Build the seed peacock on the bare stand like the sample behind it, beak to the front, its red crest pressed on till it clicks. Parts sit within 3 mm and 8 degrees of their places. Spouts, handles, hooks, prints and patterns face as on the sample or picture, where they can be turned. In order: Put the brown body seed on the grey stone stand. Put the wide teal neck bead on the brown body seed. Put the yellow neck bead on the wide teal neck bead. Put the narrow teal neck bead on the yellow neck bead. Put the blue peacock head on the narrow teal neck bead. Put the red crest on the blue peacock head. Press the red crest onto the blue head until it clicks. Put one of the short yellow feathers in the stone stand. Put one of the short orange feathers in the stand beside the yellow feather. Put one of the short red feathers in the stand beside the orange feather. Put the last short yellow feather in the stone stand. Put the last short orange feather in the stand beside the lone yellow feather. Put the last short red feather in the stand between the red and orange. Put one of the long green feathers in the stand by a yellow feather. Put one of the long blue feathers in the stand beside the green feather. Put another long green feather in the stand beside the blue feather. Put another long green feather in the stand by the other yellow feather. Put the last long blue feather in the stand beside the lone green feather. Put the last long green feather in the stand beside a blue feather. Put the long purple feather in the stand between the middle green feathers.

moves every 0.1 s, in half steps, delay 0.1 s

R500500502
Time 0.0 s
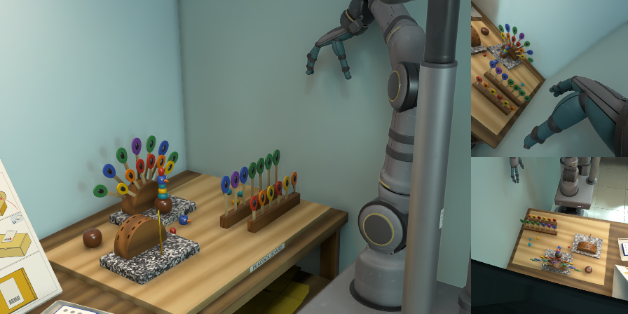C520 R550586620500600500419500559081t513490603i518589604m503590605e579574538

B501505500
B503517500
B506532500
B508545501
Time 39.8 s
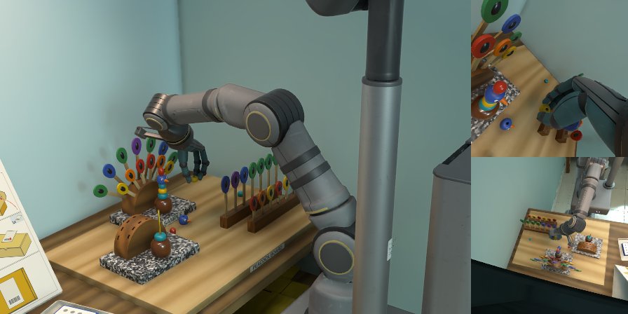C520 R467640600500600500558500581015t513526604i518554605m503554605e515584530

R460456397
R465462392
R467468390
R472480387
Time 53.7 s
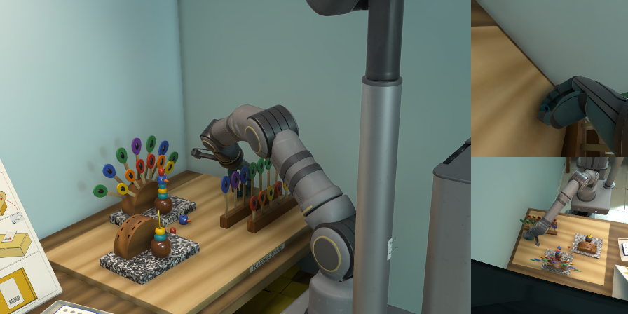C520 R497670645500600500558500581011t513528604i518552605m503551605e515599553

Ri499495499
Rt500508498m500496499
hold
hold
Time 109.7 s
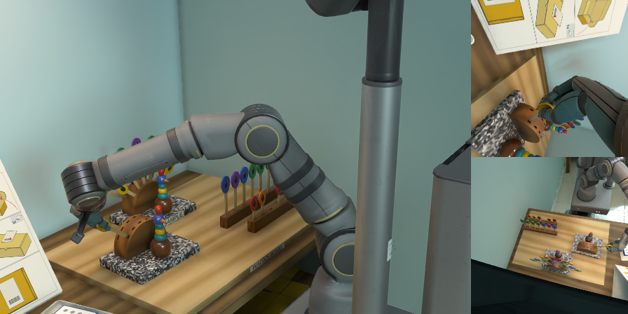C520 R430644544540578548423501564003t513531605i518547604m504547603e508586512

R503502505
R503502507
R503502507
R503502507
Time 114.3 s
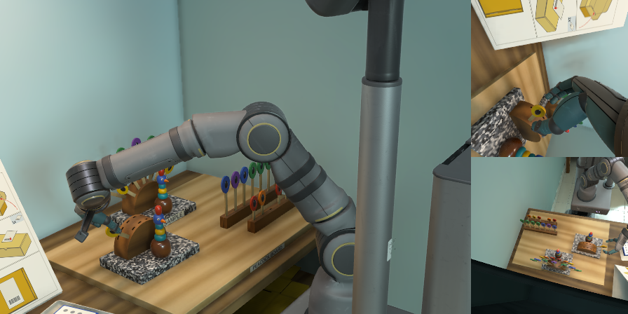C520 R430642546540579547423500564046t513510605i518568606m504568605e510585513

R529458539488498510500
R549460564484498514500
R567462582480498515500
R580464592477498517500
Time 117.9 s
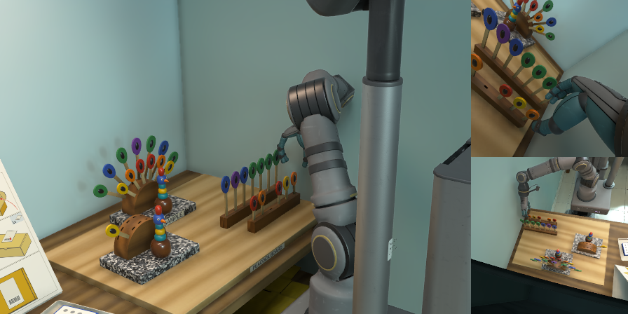C520 R532644630500600500419500558046t513510605i518568606m504568605e534583543

hold
R500506502t500503500i500498500m500497500
R500514502t500508500i500492500m500492500
R499526504t500512500i500488500m500488500e490508511
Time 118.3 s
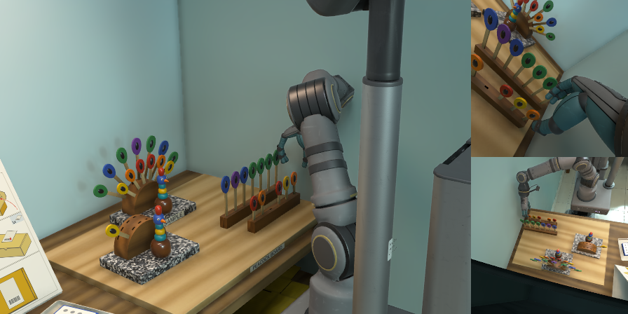C520 R532645630500600500419500559038t513514605i518564606m504564606e533583544

R499536504t500503500i500496500m500497500
R499544504t500506499i500496499m500498499
R500542502t500502500i500496500m500497500
R500534500t500504500i500495500m500495500
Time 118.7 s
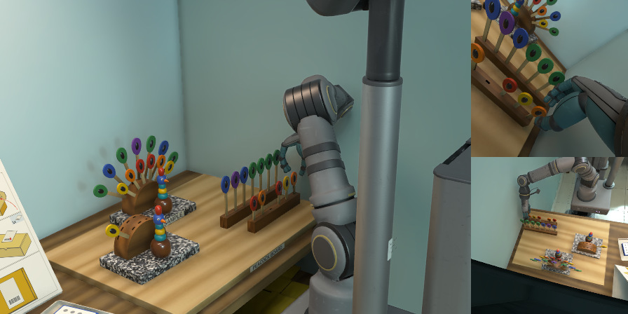C520 R532652631500600500419500558027t513520604i518559605m504559605e532585546

R498524500t500499500i500499500m499500500
R498512500t500506499i500497499m500498499
Rt500502500i500499500m500499500
R500500500t500504500i500497500m500498500
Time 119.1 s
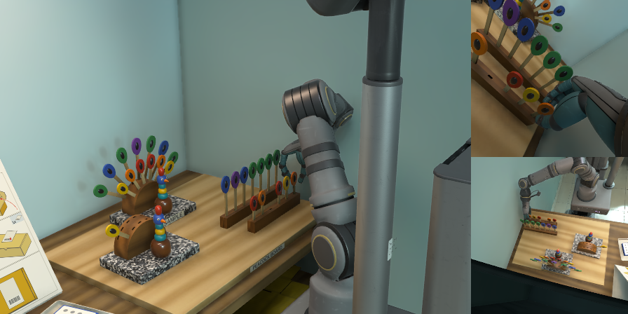C520 R532655631500600500419500559020t513523604i518555605m504556605e532585547

Rt500506499i500495499m500497500
Rt499500500i500501500m500499500
Rt500504500i500498500m500497500
Rt500504500i501497500m500496499
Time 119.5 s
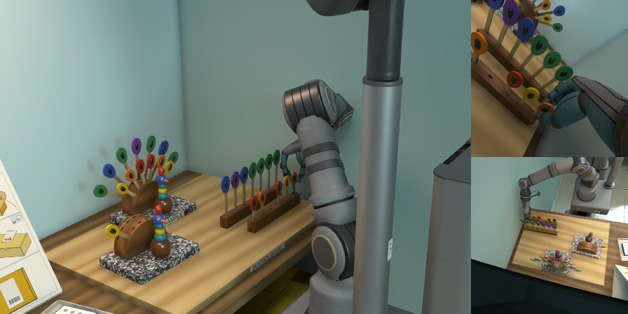C520 R532655631500600500419500559015t513526604i518553605m504554605e532585547

Rt500504500i501497500
Rt500505500i500496500m500496499
Rt501505500i500496499m500496499
Rt501505500i499495499m500496499
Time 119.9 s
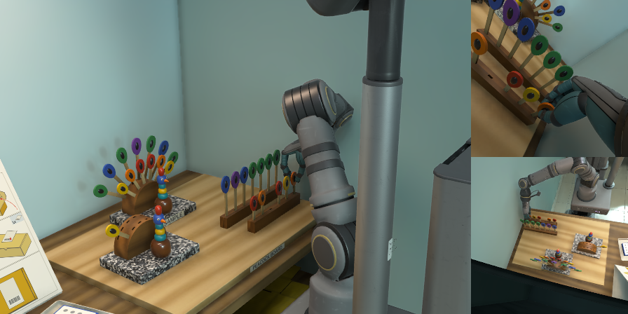C520 R532655631500600500419500559005t513531605i518549605m504549604e532585547

Rt501507498i499495498m500496498
Rt501509497i499495498m500496498
Rt500509497m500495498
Rt500509497
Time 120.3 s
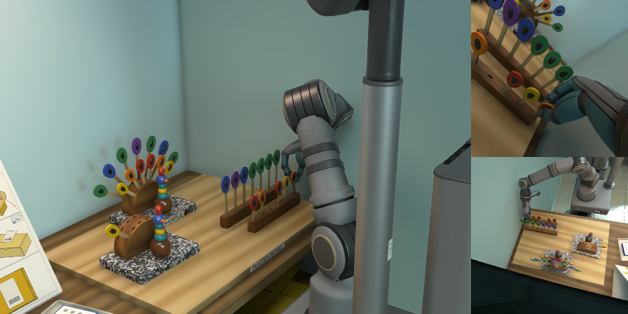C520 R532655631500600500419500559003t513532605i518548604m503547603e532585547

hold
Rt499510497
hold
hold
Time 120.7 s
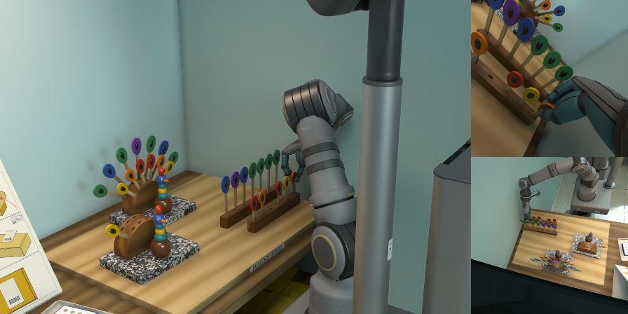C520 R532655631500600500419500559003t512532605i518548604m503547603e532585547

R500494500
R500488500
R498474500
R498464502
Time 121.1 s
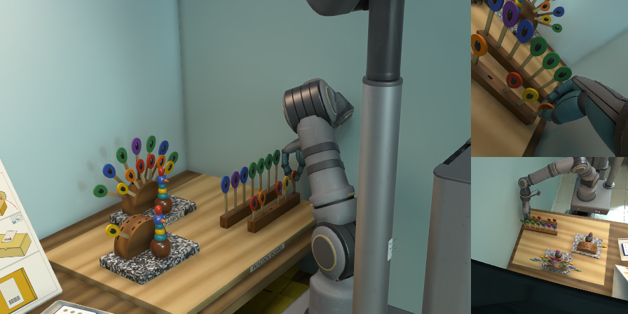C520 R532653631500600500419500559003t512532605i518548604m503547604e532585546

R498452502
R498444502
R488434502502500498500
R477426503505500497500
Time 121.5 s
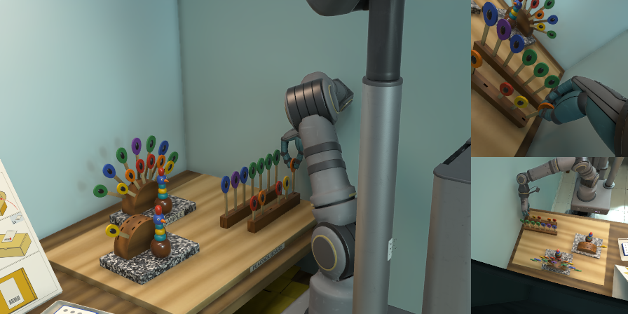C520 R530641631501600501419500559003t512532605i518548604m503547604e533583544

R460418500507500495500
R445414492507502495500
R431416476509502493500
R423424461509502493500
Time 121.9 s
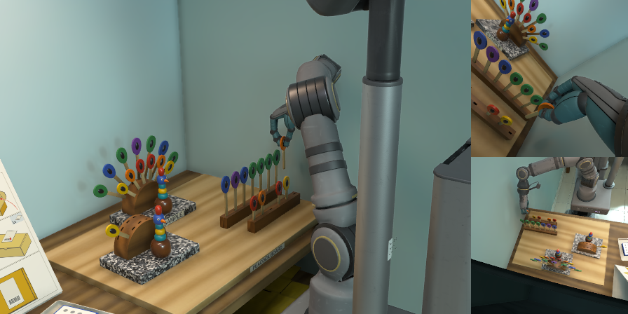C520 R522628630504600505419500559003t512532605i518548604m503547604e533580537

R415436443511500494500
R415448431511500494500
R415460419511500494500
R416470413509502491500
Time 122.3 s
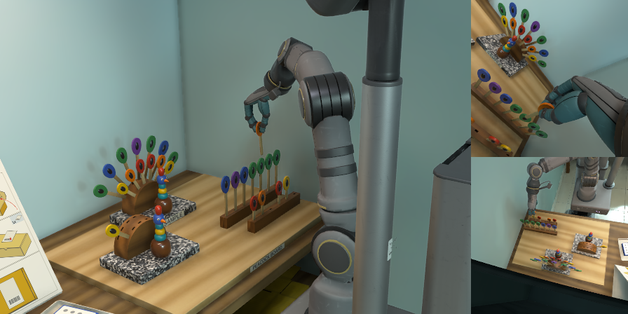C520 R504617616509599513420500560003t512532605i518548604m503547604e541575523

R414480411509502491500
R416486409509502491500
R416492409511500492500
R416498407511500492500
